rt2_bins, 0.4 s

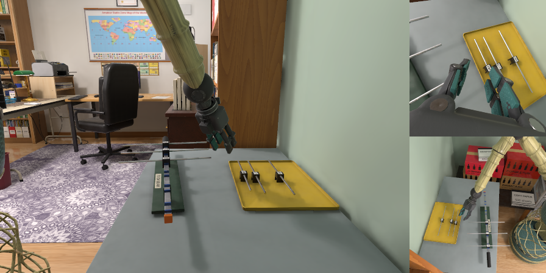R 803 -314 146, 53 20 -82, 36 -93 0, 44. Camera 310 -981 383, 52 82 -25, 85 -53 0

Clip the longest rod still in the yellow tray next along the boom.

0 191 86 109 128 127 203 186
